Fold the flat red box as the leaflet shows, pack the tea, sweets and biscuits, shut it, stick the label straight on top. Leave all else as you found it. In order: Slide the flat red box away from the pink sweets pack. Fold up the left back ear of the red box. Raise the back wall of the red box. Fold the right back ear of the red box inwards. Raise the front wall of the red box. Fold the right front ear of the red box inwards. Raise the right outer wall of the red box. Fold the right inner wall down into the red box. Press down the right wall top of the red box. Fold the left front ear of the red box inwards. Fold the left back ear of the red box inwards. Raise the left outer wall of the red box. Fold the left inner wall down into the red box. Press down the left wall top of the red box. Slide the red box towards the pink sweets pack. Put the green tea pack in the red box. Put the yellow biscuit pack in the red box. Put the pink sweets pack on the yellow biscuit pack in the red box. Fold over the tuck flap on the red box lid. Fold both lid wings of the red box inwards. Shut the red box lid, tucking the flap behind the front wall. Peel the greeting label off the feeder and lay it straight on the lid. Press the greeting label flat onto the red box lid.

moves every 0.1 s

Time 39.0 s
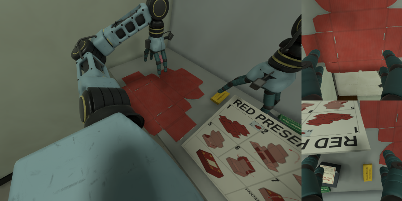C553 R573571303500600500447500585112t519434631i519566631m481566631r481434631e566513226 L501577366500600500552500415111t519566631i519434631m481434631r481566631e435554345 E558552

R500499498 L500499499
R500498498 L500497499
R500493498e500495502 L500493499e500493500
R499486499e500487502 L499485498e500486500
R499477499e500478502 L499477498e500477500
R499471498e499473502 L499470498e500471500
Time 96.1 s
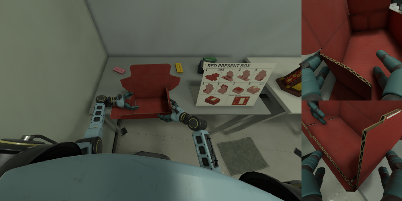C558 R520649325448559562562476575112t519438631i519569629m481563631r481437631e555619215 L468656347594527522517518403089t519553631i519447631m481447631r481552631e430618264 E508558

R494501501491496478500t500499500i500479506 Lr500503500
R495502503490494478500i500478506
R497502504489493479500i500477507
R498503505488492479500i500477506
R499504506487491480500i500478506 Lr500504500
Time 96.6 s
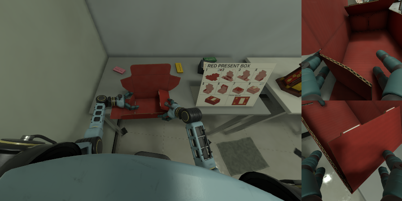C558 R520648326466578552551469580110t519437631i519563631m481563631r481437631e553620225 L469656348594527522517518403090t519553631i519447631m481447631r481552631e430618265 E508558

R500504506486491480500
R501504505488493483500 L501509499
R501504503491495489500i500487502 Lr500505500
Ri500491501
Rt500501500i500493501
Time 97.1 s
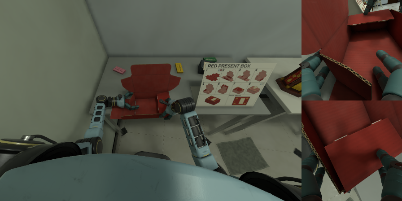C558 R521648327479589540538470587103t519436631i519555633m481563631r481437631e554620235 L469656347594527522517518403090t519553631i519446631m481447631r481551631e430618264 E508558

Rt500502500i500495501
Ri500496501 Lr500506499
R501505501497499499500i500498501 Li500506500
R502505504493497494500t500501501i500499501 Lr500507499
R503505507489494488500i500500501
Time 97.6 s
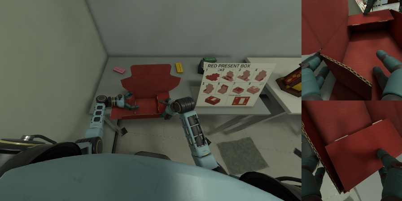C558 R521649327480590539537470588102t519437631i519556633m481563631r481437631e554620237 L469656348594527522517518403089t519553631i519447631m481447631r481551631e430618264 E508558

R504505509486492483500i500501500 Lr500508499
R505505510485491482500i500501499
R505507509485492485500i500501499 Li500504501
R506510508485492489500i500501500 Li500503501r500509499
R505515506485491496500i500501500
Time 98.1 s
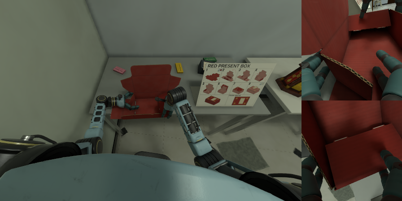C558 R523649330497597522521479595109t519436631i519562631m481563631r481437631e553618251 L469656348594527522518518403089t519553631i519448631m481447631r481551631e431618264 E508558

R505520504485490501500
R505521500489490503500 Lr500510498
R505519495494491503500t500503501 Li500503500
R506519486502490503500t500504501 Lr500511498
R506519478507488503500m500497501
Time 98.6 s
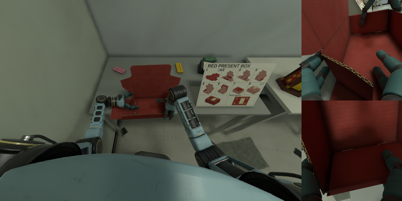C558 R524655328493599513508488599110t519438631i519564631m481565630r481437631e554617252 L469656347594527522518518403088t519553631i519449631m481447631r481552631e430618264 E508558

R506517474507488503500m500496501 Li500501500r500510498
R506513473504488502500t500499500i500496502 Lr500510498
R505510474500489501500m500495502 Li500500501
R505508475497489500500i500495502m500494502 Li500500501
R503507479496491498500t500499500m500493503 Li500500501
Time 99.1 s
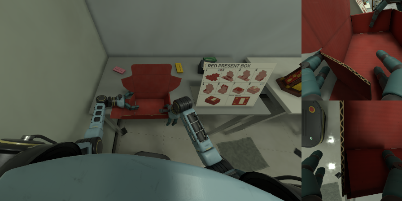C558 R527659319489598518494481598111t519438631i519565631m481567629r481437631e561619240 L469656347594527522517518403089t519553631i519447631m481447631r481554631e430618264 E508558

R502505484496493496500m500491503 Li500501500
R501503489496496491500i500493502
R501500493496499486500i500490503m500488504
R502498496496500482500i500489503m500487504
R504497498497502480500i500488504 Lr500507498
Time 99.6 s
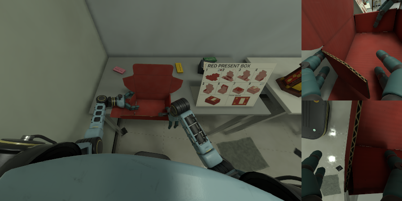C558 R528659315500599516488484598112t519437631i519568630m481560632r481437631e562619240 L469656347594527522518518403090t519553631i519447631m481447631r481555631e430618264 E508558

R505496498499502479500i500487504 Lr500506499
R506496498500503478500m500499500
R506496499501503477500i500486504m500504499 Li500502500
R505496500501504477500i500486504m500507498 Lr500505499
R504497500501503483500i500486504m500508498
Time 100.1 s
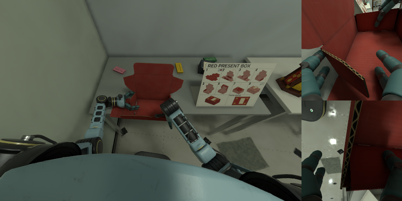C558 R530657315528595516487487598112t519437631i519565630m481554634r481437631e560619246 L469656347594527522518517403091t519553631i519446631m481447631r481555631e431618264 E508558

R503499500501502490500m500509498 Lr500504499
R501503500505501498500i500487504m500509497 Li500503500
R500507499510500503500m500509497 Lr500503500
R499509498514500506500m500507497
R499510498515499506500 Li500504501r500502500
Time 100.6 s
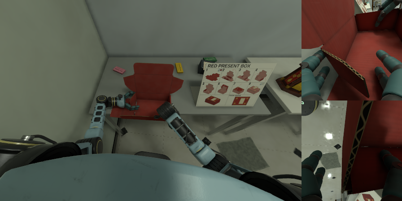C558 R531657315533592522487481597107t519437631i519560632m481563631r481437631e561619243 L469656347594527522518517403090t519553631i519446631m481447631r481555631e431618264 E508558

R499509498511499505500i500492502
R499507499i500494501 Lr500501500
R499507499i500496500
R500507500i500498500m500498500
R500506500i500500499m500497501 Li500505501r500501500
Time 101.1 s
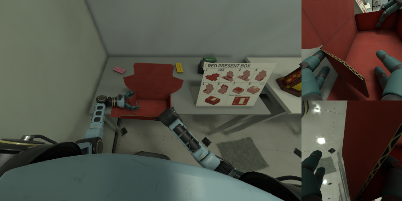C558 R530660315528590534488468594103t519437631i519556633m481568629r481437631e564619239 L469656347594527522518517403091t519553631i519446631m481447631r481555631e430618264 E508558

R500504500499500501500i500501500m500496502 Lr500500501
R499502501498498506500i500502500m500496502
R498500501498496511500i500503500m500496502
R498498502497494516500i500503500m500496502 Li500506501
R497496502497494517500i500503499 Lr500499500
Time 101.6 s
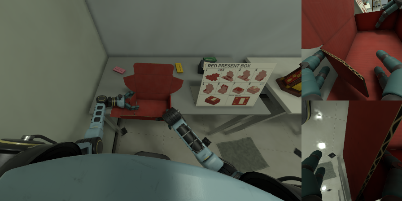C558 R530661315518593533488468594107t519437631i519560632m481563631r481437631e566619237 L469656347594527522518517403091t519553631i519446631m481447631r481555631e430618264 E508558

R498496502498495513500i500503499 Li500506501
Rm500501500
Li500507501r500498500
Rm500501499
hold
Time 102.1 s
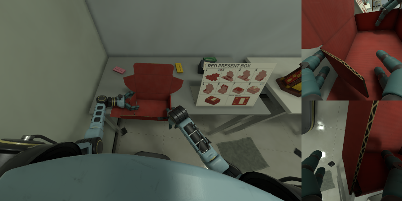C558 R529660315505595532488469594109t519437631i519563631m481563632r481437631e568619235 L469656347594527522518517403091t519553631i519446631m481447631r481555631e430618264 E508558

hold
Lr500497501
R500501501
Li500508501
R501501502
Lr500496501
Lr500496502
Li500508501
Lr500495502
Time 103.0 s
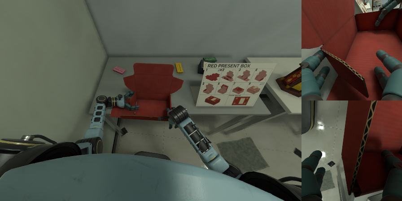C558 R530660315505594532488469594109t519437631i519563631m481563631r481437631e568619235 L469656347594527522518517403090t519553631i519446631m481447631r481554631e430618264 E508558

hold
R499494499
R499482497 L500509500505500503500i500508501r500495501
R499471495
R499463494e502499506 Lr500494501
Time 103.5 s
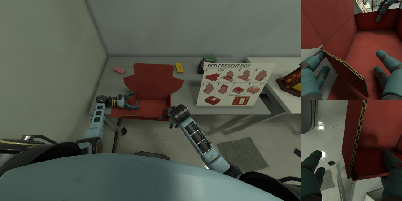C558 R529654314505594532488468594109t519437631i519563631m481563631r481437631e568619235 L469656347594527522517517403090t519553631i519447631m481447631r481554631e430618264 E508558

R499462493499501502500t500502500i500497501m500495501r500505501
R498466492499501505500t500506502i500491503m500490503r500510503 Li500509501
R498472494498502508500t500503501i500495502m500494502r500506502
R497478499497504511500t500512503i500481503m500481503r500519503 Lr500493501
R498484505496505511500t500501498i500501498m500501498r500499498
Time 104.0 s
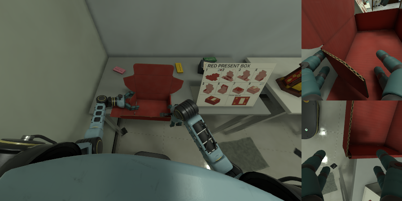C558 R529642312499595531492469595095t519443633i519554634m481553634r481447634e568619236 L469656347594527522517517403089t519553631i519447631m481447631r481554631e430618264 E508558

R500491511495505510500t500499498
R502496515495504508500t500498498i500506497m500506497r500494497
R504497517494503506500t500501500i500499500m500498500r500502500 Lr500493501
R505495520493503505500t500513502i500481502m500480502r500520502 Li500508502
R505493522491503503500t500504500i500497500m500498500r500502500 Lr500492501
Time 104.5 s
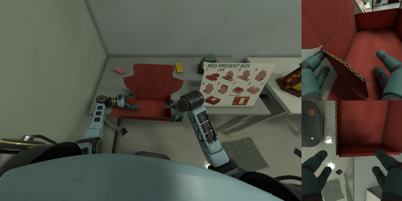C558 R529639316489596524501476597088t519447632i519552633m481550632r481450632e565619242 L469656347594527522518517403089t519553631i519447631m481447631r481554631e430618264 E508558

R505493527490503501500t500501499i500501499m500500499r500500499
R504494532490503497500t500499498i500503498m500505498r500495498
R503495534488503494500t500507500i500489500m500487500r500513500e494483550
R500494533486503491500t500503500i500499499m500499500r500501500e512471561 Li500509501
R502498527486504490500t500508500i500490500m500489500r500511500e524466556
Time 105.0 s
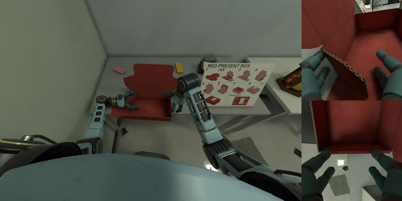C558 R531636328494599509504492600075t519453632i519545632m481543632r481457632e562613260 L469656347594527522518517403090t519553631i519447631m481447631r481554631e431618264 E508558

R504505519490503492500t500498500i500504499m500505499r500495499e522473538 Lr500492501
R505510511i500503499
Lr500491502
Lr500490502
hold
R500501501 Li500507500
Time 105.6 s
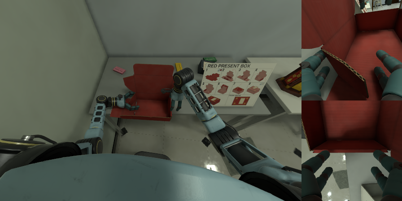C558 R532638332501600500507500600080t519452632i519548631m481548631r481453631e567607270 L469656347594527522518517403089t519553631i519447631m481447631r481554631e430618264 E508558

Lr500490502
R500502501
R500507501
R500513501 Li500507501r500490502
R500516501 Lr500489502
R499516501
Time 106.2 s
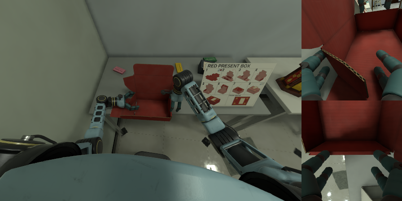C558 R532642333501600500507500600080t519451631i519548631m481548631r481453631e568607269 L469656347594528522517517403089t519553631i519447631m481447631r481554631e430618264 E508558

R499513500
R500515500t500501500
R500516500
R500517501
R500517501
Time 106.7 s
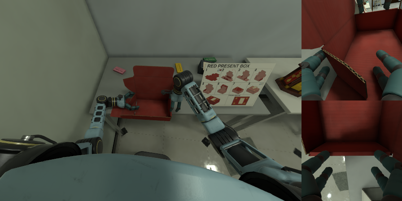C558 R532642334499600500507500600081t518452630i519549630m481548631r481453631e568607270 L469656348594527522517518403089t519553631i519448631m481447631r481552632e431618265 E508558

Ri500499501 Li500506501
R501517501 Lr500492501
Ri500499502 Li500506502
hold
Li500506501r500493501
R500515501 L500510504502500502500i500506501
R500511501t501501502i500498502 L500511505499500503500
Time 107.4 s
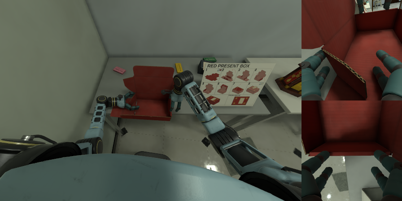C558 R532642334499600501507500600081t518452630i519549631m481548631r481453631e568607270 L469656348594527522518518403089t519553631i519448632m481447631r481552632e431618265 E508558

R500507501 L500512505497500503500i500505501r500494501
R500503501 L500512505495500503500
R500497500 L499510505496500503500
R500488498i500499500m500499500r500501500 L498505505i500500499
R500484497t500504500i500493500m500492501r500508501 L498498505i500496499r500494501
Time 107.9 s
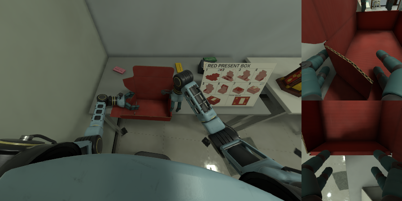C558 R532641332500600500506500600079t519452632i519548632m481548631r481453631e567607268 L469657348594530518517508402085t519553631i519452632m481447631r481553631e430618266 E508558

Rt499510499i500485499m500483500r500517500 L497492504
Rt499515499i500477498m500475498r500524498 L494489502i500496499
Rt500495499i500506499m500507499r500493499 L490488499r500500499
L489492497r500505499
Rr500483500
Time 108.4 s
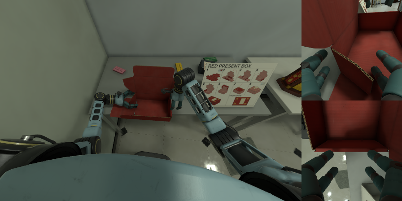C558 R532637331501600500507500600069t519456631i519541632m481540631r481460631e568607268 L467654348593532520517511402089t519553631i519447631m481447631r481549632e429618264 E508558

R500500499
Rt500499500 L499500499r500502500
hold
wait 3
R501500498 L500500498
R501500497
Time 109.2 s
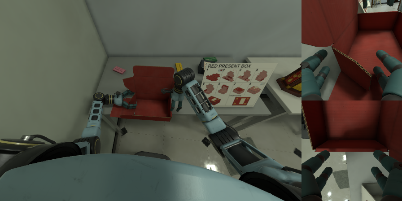C558 R532637331501600500507500600080t519452631i519548631m481548631r481452631e568607268 L466653347593531520517511402090t519553631i519447631m481447631r481553631e428618263 E508558

hold
hold
hold
hold
R489499497502495502500t500499500i500501500m500501500r500499500 L490496496498500503500i500501500
R478498496505489505500t500498500i500502500m500502500r500498500 L478492493496501507500t500499500i500502500m500502500
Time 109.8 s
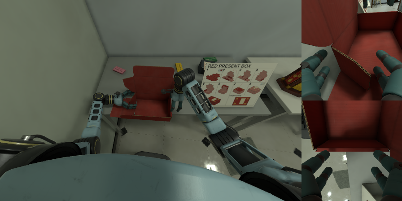C558 R532637330500600500506500600080t519452631i519548631m481548631r481452631e568607267 L465653347593532520517511402089t519553631i519447631m481447631r481553631e428618263 E508558

R469497496507483507500 L462487486494503512500t500495501i500507501m500508501r500494501
R467497497509480508500t500498500i500502500m500503500r500497500 L453485479493504515500t500496500i500503500m500504500r500496500
R469498499509478508500i500502500 L451485469493504517500t500492501i500512501m500512501r500488501
R472499500509478508500t500498500i500503500m500503500r500497500 L456487461494503517500t500498500i500501500m500501500r500498500
R475501500509478508500 L464491454494501513500t500494500i500510500m500510500r500492500
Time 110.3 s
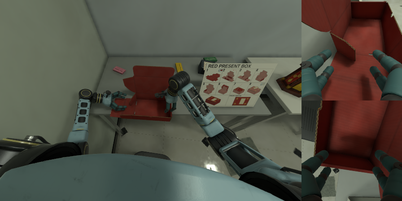C558 R519637330489599510480488597086t519449631i519551631m481551631r481449631e567608266 L448649338585551513512505401074t519546632i519456632m481456632r481545632e417617256 E508558

R477503500509478509500t500497500i500503500m500503500r500497500 L472495452494499509500t500501499i500499499m500499499r500502499
R477505500509478509500 L481501455494497505500i500498499m500497499r500502499
R477506500509478510500t500497500i500503500m500503500r500497500 L490506460494496503500t500501500m500496500r500503500
R476508499510479509500 L498511470496495501500i500498500r500501500
R476509499510479509500t500497500i500504500m500504500r500497500 L505514481498494501500r500499500
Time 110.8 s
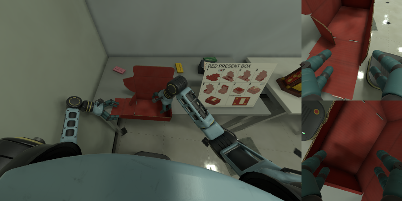C558 R509638331473595516454472584093t519445631i519554631m481554631r481446631e568610264 L440649322579560512516499401075t519546631i519455631m481454631r481546632e414616241 E508558

R475509499510479509500i500503500m500503500 L510516495501493500500
R475509499510479508500t500496500i500504500m500504500r500496500 L512516505502493499500i500501500
R476508501510479508500 L509511507
R477508503510478508500t500496500i500504500m500504500r500496500 L505506505
R478506504510478509500t500498500
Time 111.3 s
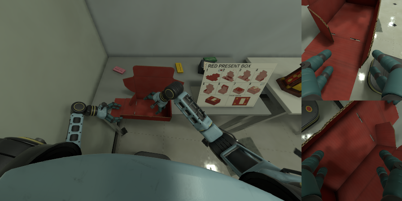C558 R499642331459589519437458565102t519441631i519559631m481559631r481441631e568610263 L443654322579559519523500403074t519545631i519455631m481454631r481545631e418617237 E508558

R480505505509478509500t500497500i500503500m500503500r500497500
R483504504509479509500m500502500
R485504504509479509500t500498500i500502500m500503500r500497500
R486506503510479509500m500502500
R486507502510479509500t500498500i500502500m500502500r500498500
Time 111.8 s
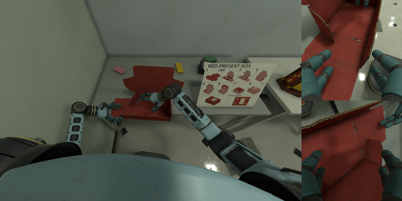C558 R490644333442580514427441534110t519437631i519563631m481564631r481437631e567609264 L443655322579559519524500403074t519545631i519455631m481454631r481545631e418617237 E508558

R487508502510479509500
R488509501509479508500r500499500 L501499501
R492512501507484506500 L503500510500504500500
R495514500505489504500 L505500520500508500500
R498515500503494503500 L507500527500511500500
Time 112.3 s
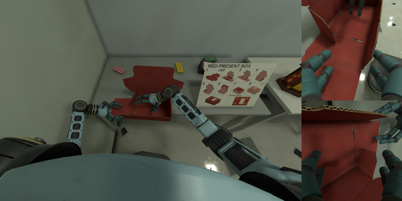C558 R485648334432573507428431508112t519435631i519565631m481565631r481435631e565609266 L444655325579559516520500402074t519545631i519455631m481454631r481545631e417617241 E508558

R500515500 L509499529500512500500
R501511499 L512499527500513500500
R501510499500500500500 L515499524500513500500
L518499518500512500500
Rt500496499r500496499 L522500512500510499500t500499500
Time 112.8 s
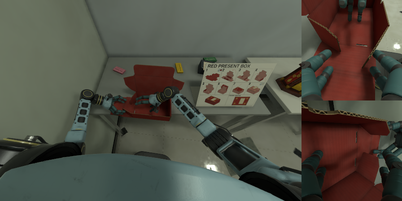C558 R485651335432573506427432505110t519439632i519565631m481565631r481438632e564608268 L448655336581558501502500400075t518546631i519455631m481454631r481545631e415616260 E508558

Rt499495498 L527500507500508497500
Rt499494498r500494498 L531500504500507496500t500498500
Rt499493498 L534501502500505496500
R499508499500500502500t499492497r500493497 L534501500500503496500
R496510499499500497500r500493497 L525501500
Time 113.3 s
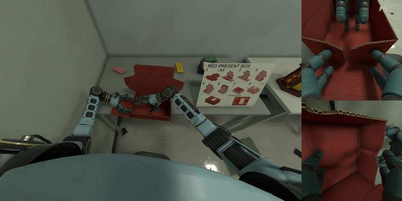C558 R485651335433574506426433506110t519438632i519565631m481565631r481438632e564608268 L460655337584554493492500400073t518544631i519455631m481454631r481545631e420616265 E508558

R494512499499500492500t499492497r500492497
R492514499499500487500t499491497
R491515499499500485500r500492497
R492516499499500484500t499491497r500492497
R493517499499500484500r500492497 Lt501501500
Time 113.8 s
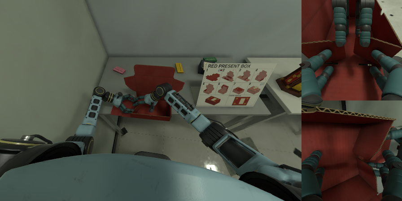C558 R483653335446584504416446507112t519436632i519565631m481565631r481436631e559605273 L464655337585553493492500400073t518544631i519455631m481454631r481545631e422616265 E508558

R494517500499500484500t500492496
R495517500500500485500r500494498
R498514499500500490500
Rr500496499 Li500499501
Rt500504502
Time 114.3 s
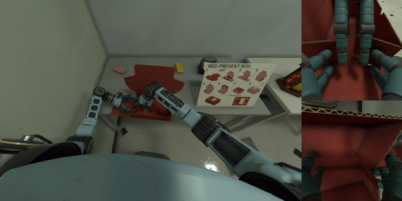C558 R480656335468595503406468507112t518429628i519565631m481565631r481434631e551601278 L464655337585553493492500400073t519544631i519455631m481454631r481545631e422616265 E508558

Rt500506503 Lt500502500
R503507500r500496499 Lt500502499
Rt500503502r500496499
Rt500503501r500496498
Rt500504501 Li500500499
Rr500497498 L495498500t499502500
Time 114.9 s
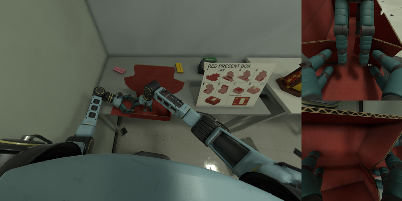C558 R480656335469595503405469507112t518433630i519565631m481565631r481435631e551601278 L464655337585553493492500400074t519545630i519455632m481454631r481545631e422616265 E508558

Rt500504502 L483495501
Rt501504502 L475493501501499500500
Rt501504502 L474493499502499500500t500500501
Rt500505502 L479494492506498501500t500500501i500499500m500499500r500501500
Rr500502501 L484494481512497502500e496506465
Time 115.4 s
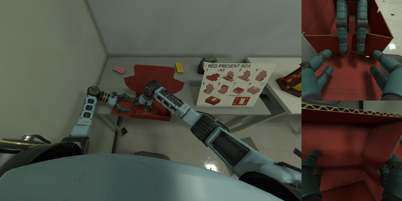C558 R480656335469595502405469507112t519434631i519565631m481565631r481432630e550600278 L456653336585553495493502400075t518546631i519455631m481454631r481545631e418615263 E508558

L488495473518495503500t500501500i500498500m500498500r500503500
Rr500503501 L490497470521493503500i500498500
Rt500505502r500503501 L492501472523492503500t500503500i500497500m500497500r500503500
L495505475523491503500
Rt500505502r500503501 L498508479523491504500t500503500i500496500m500497500r500503500
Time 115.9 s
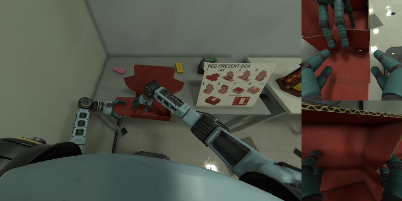C558 R480656335469595502405469507112t519435631i519565631m481565631r481434630e550600278 L451652327582555516501527404079t518548631i519452631m481452631r481548631e419618241 E508558

Rm500499501 L499511481523490505500i500497500
L500514482523490505500t501503500i500496500m500496500r500504500
Rr500502501 L500517483522489505500
Rr500502502 L500518483522489505500t500504500i500496500m500495500r500505500
Rt500506502 L499520483522488506500
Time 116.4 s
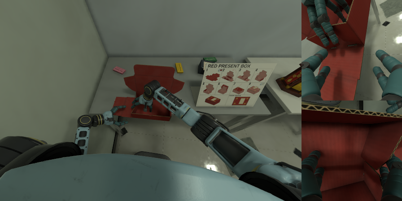C558 R480656335469595502405469507112t519435631i519565631m481565631r481435631e550600279 L450658320573549547512559420089t519553631i519448631m481447632r481553632e429615222 E508558

L498520482522488506500t500505500i500495500m500496500r500505500
L496521482522488506500
L496517485518490505500e517490480
Rr500503500 L497511490e493491484
Rt499504501 Le472492487
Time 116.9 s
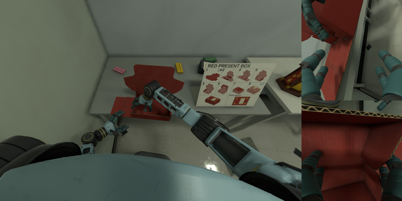C558 R480656335469595503405469507112t519436631i519565631m481565631r481435632e550600279 L449665314562538569517579442098t519558631i519443631m481443632r481557632e438611212 E508558

L500502498502499500500t500502500i500498500m500497500r500502500e463492491
L499506495506498501500e481494493
Rm500499500r500502501 L497513491513495503500t500503500i500497500m500497500r500503500e507498496
Rt500503502 L496520487519493505500
L496525487522491505500t500502500i500497500m500498500r500502500
